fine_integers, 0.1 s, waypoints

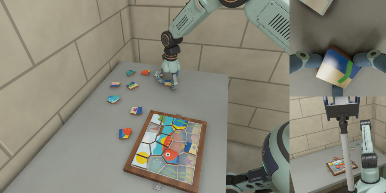R 479 -309 6, 1 0 -100, -99 -10 -1, 50, tips 0 -33 137, 29 16 138, -28 16 137. Base. Camera 315 467 580, 29 -71 -64, -94 -33 -5
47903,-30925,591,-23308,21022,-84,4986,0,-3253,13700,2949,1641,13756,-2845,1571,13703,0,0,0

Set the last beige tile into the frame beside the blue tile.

47827,-30876,2527,-23308,21022,-87,3503,0,-2723,13513,2009,1185,13412,-1939,1125,13370,12,26,-1
